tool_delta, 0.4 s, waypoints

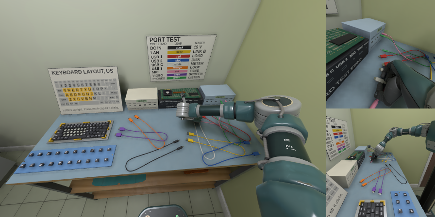R 193 568 481, -5 91 41, 99 1 12, 7, tips 17 31 106, 18 63 107, 6 43 74, -10 40 66, -21 39 60. Base. Head -4 45. Camera 569, 0 71 70, 100 0 0

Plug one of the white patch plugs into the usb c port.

R497500506500500500501t500500500i500500500m500500500r500500500l500500500 B500500500
